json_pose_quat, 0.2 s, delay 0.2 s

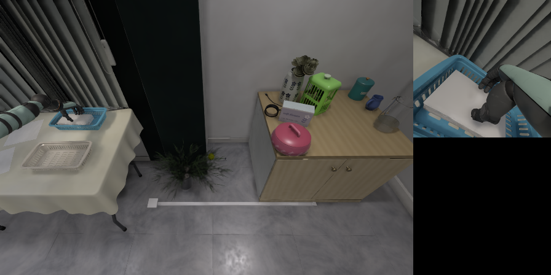R 723 -6 155, 3 0 -100, 100 -3 3, 47, tips 15 16 125, 23 78 126, 5 78 125, -14 78 122, -35 78 109. Base. Camera -116 -885 895, 67 5 -74, 4 -100 -3
{"arm": {"position": [0.723, -0.006, 0.155], "rotation": [0.008, 0.718, 0.696, 0.010], "gripper": 0.047, "thumb": [0.015, 0.016, 0.125], "index": [0.023, 0.078, 0.126], "middle": [0.005, 0.078, 0.125], "ring": [-0.014, 0.078, 0.122], "little": [-0.035, 0.078, 0.109]}, "base": [0.000, 0.000, 0.000]}

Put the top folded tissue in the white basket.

{"arm": {"position": [0.723, -0.006, 0.157], "rotation": [0.008, 0.718, 0.696, 0.006], "gripper": 0.030, "thumb": [0.016, 0.030, 0.123], "index": [0.023, 0.070, 0.125], "middle": [0.005, 0.073, 0.124], "ring": [-0.012, 0.070, 0.122], "little": [-0.033, 0.071, 0.109]}}
